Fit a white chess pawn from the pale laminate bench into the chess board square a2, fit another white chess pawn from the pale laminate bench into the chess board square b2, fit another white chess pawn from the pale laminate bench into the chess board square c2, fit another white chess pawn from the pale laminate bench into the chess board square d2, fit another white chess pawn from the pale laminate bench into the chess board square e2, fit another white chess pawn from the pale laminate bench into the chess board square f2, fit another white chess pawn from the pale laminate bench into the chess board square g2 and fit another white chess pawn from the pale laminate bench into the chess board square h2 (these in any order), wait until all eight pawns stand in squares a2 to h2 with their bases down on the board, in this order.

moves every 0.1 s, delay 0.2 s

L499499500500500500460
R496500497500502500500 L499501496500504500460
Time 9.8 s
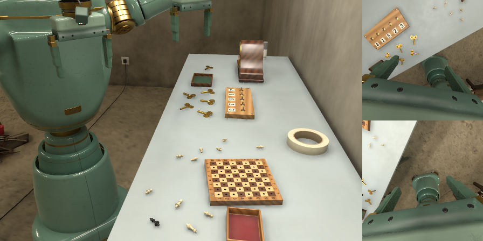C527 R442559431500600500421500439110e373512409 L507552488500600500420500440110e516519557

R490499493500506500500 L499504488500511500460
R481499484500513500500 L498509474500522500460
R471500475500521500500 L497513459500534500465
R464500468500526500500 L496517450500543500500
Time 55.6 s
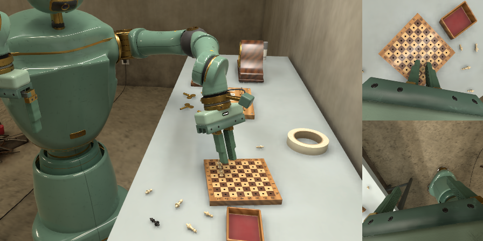C527 R407581401500600500402500522110e336542395 L529606406514594468408501461015e513559497

L515501532509554499500
L516501533509554497500e497501494
L516502532509554495500
L518503532508554494500
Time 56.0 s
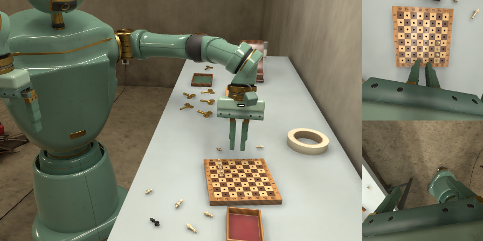C527 R407581401500600500402500522110e336542395 L536606419492597479408500538015e514562497

L520508531506554493500
L522513529505553492500
L521514525504547492500
L518512520502539493500
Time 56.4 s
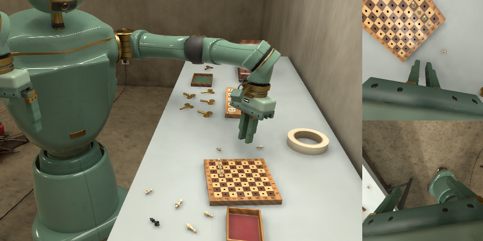C527 R407581401500600500402500522110e336542395 L544609432491599495462501592015e515564498

L513509514500527495500
L508507509500517497500
L503503504500508498500
hold
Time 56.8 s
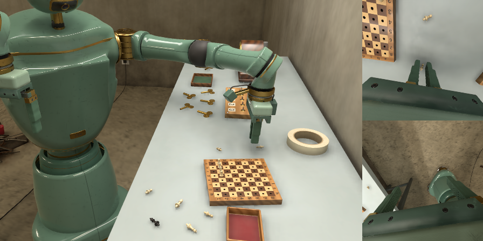C527 R407581401500600500402500522110e336542395 L551614439499600500514500599015e517568503

hold
L501505500
L502510499500500500500
L502511499e499502498
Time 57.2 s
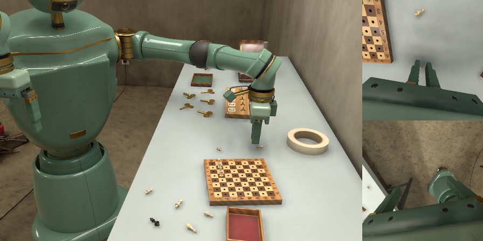C527 R407581401500600500402500522110e336542395 L551614439500600500516500599015e518569503

L500509500
R499499501 L500505501
L500503501
L500501500
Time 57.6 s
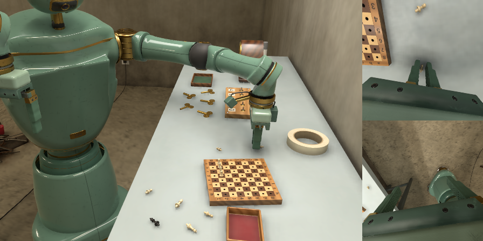C527 R407581401500600500402500522110e336542395 L552619439500600500516500599015e518570503

hold
hold
L499499500
L499499500500500500485
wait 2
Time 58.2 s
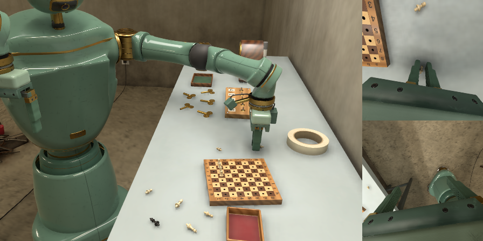C527 R407581401500600500402500522110e336542395 L552620439500600500516500599015e518570503

hold
L499498500
L499491500
L499484501500497501500
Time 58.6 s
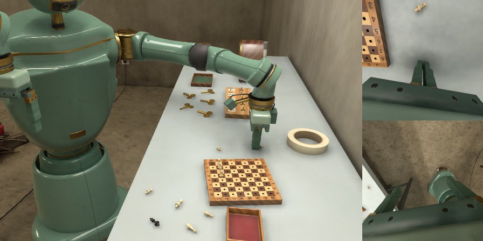C527 R407581401500600500402500522110e336542395 L552620439500600500516500599005e517570503

L496477501500488503500
L493475501500477505500
L492477498499464508500
L493482495497453511500
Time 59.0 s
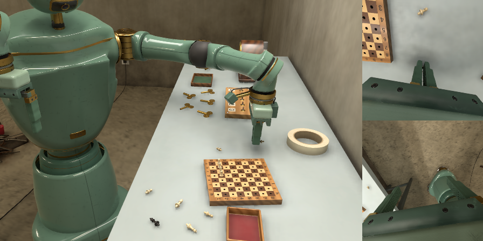C527 R407581401500600500402500522110e336542395 L551613439497600500504501600005e517566502

L497489490495448512500
L502494487493447511500
L508497482491446509500e506498512
L513498480489446506500
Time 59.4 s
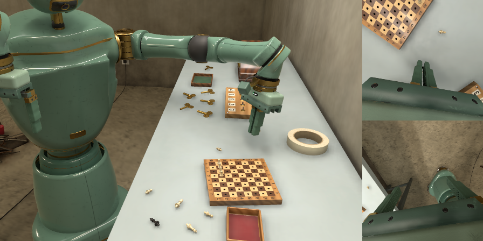C527 R407581401500600500402500522110e336542395 L549606436485598489440500580005e517563502

L517498478487446504500
L518499479486447502500
L514499483487447499500
L509498487487446496500
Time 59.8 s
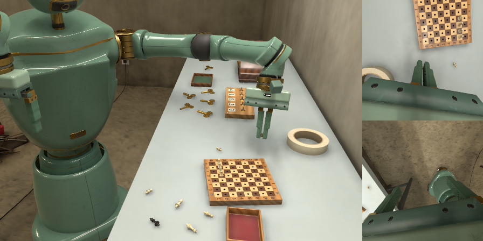C527 R407581401500600500402500522110e336542395 L555606427495593464401500514005e521564510

L506499489487446493500e503487511
L505500490488447492500
L504503490490447490500
L504505491493448489500
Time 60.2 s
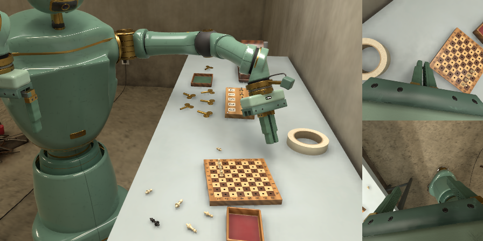C527 R407581401500600500402500522110e336542395 L559606421533585458420501439005e522560514

L504507493495453488500
L502507495497460489500
L500507497499472492500
L499505498500483495500
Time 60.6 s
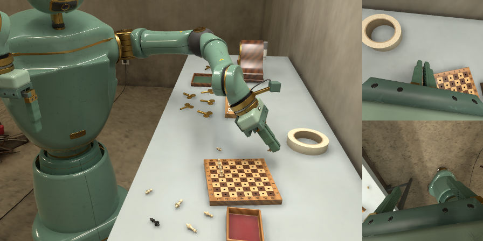C527 R407581401500600500402500522110e336542395 L561609417567573490485500401005e512560494

L500503500500492498500
hold
hold
hold
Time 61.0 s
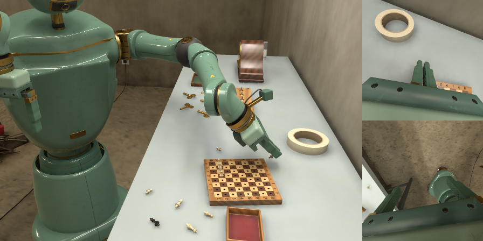C527 R407581401500600500402500522110e336542395 L561611417571571501501500400005e506563487

L499504501500500500509
L498509501
L497510501
L496508501500500500509
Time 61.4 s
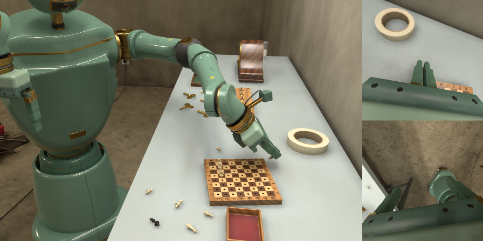C527 R407581401500600500402500522110e336542395 L560613417571571501501500400005e506564487

L495503501
L494499500
L493496500e499494499
L493494500
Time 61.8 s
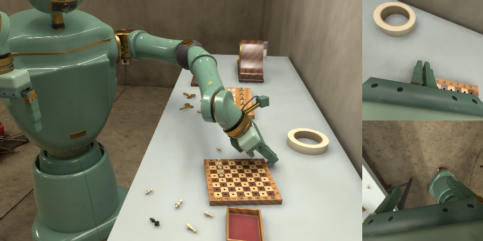C527 R407581401500600500402500522110e336542395 L559615417571571501501500400005e507564487

L492493500500500500509
L492494500
L492494500500499501500
L492493501500499502500
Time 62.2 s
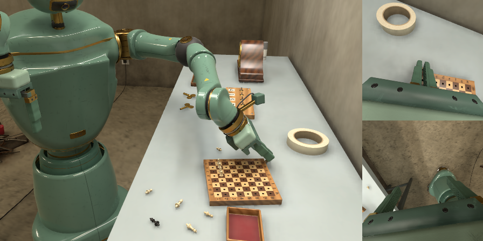C527 R407581401500600500402500522110e336542395 L556613417571571501501500400006e506562488

L493492500500500505500
L496492500500500506500
L498495500500500504500
hold
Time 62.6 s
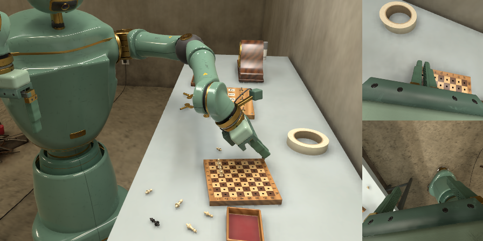C527 R407581401500600500402500522110e336542395 L553610417567575501502500400006e506560488

L499499501
hold
hold
hold
L492498494500507503490
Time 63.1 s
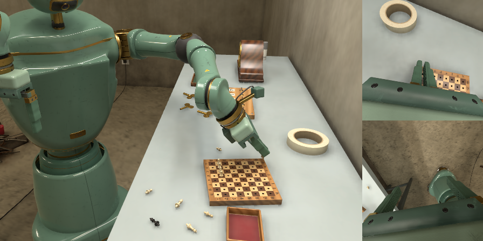C527 R407581401500600500402500522110e336542395 L553609417566575501502500400006e506560488

L481498486500515506500
L464499474502528511500
L452501465504538515500
L450501464505539516500
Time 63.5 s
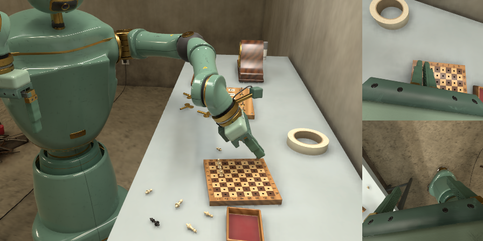C527 R407581401500600500402500522110e336542395 L545609411558581489480501402005e508559490

L455502468506535513500e489504487
L467503477505526509500
L479503486503516505500
L490503494501507503500
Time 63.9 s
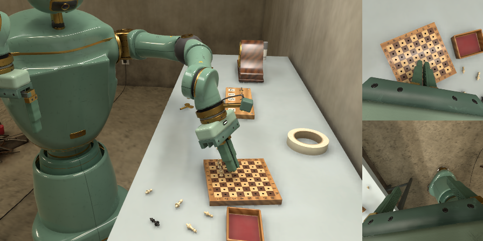C527 R407581401500600500402500522110e336542395 L526610398532591473435501424005e504561485

hold
hold
hold
hold
